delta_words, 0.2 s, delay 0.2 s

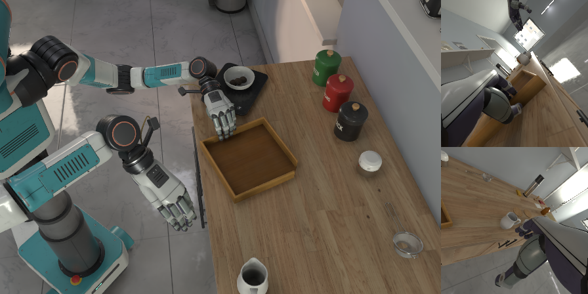R -108 823 482, 0 100 0, 80 0 -60, 93, tips 15 -10 122, 21 103 119, 4 105 123, -13 105 119, -28 101 98. L 5 1006 841, 25 83 -49, -24 55 80, 6, tips 15 -37 121, 22 -61 122, 3 -55 124, -13 -56 120, -27 -55 107. Camera 1027, 0 79 62, 100 0 0

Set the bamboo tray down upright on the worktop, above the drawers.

R right 0 L down 1 tipaway 0 open 4t499502500i500498500m500498499r500498500l500498500
